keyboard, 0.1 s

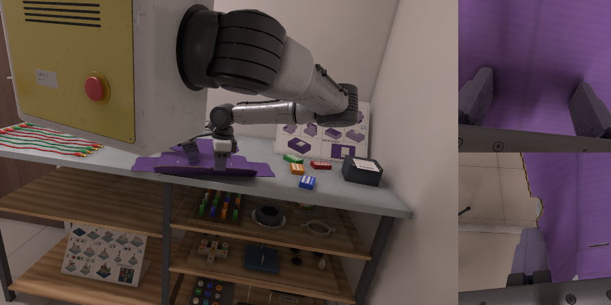R 5 356 822, 1 100 -1, -10 1 99, 0. L -101 395 1002, 33 94 4, 11 0 -99, 86. Base. Camera 415, 3 34 94, 99 -10 0

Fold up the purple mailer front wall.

R> a1 r3 w11
